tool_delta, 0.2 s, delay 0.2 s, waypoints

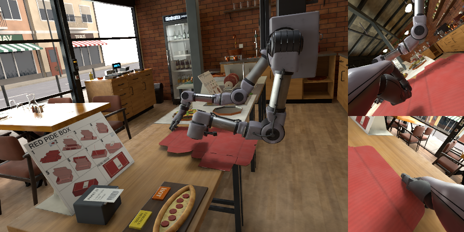R -9 528 1502, 21 96 -21, -98 21 -1, 0, tips 64 96 79, 24 80 105, 5 84 111, -14 78 106, -33 69 91. L 119 472 1266, 15 79 60, -18 62 -77, 0, tips 15 -41 124, 21 -51 126, 5 -50 125, -11 -51 122, -29 -52 110. Base. Camera 1339, -3 27 96, 99 11 0

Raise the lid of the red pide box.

R500500500500500500500t500500500i500500500m500500500r500500500l500500500 L418463528500500501501t500497499i500503499m500501499r499499500l500500500 B500500500
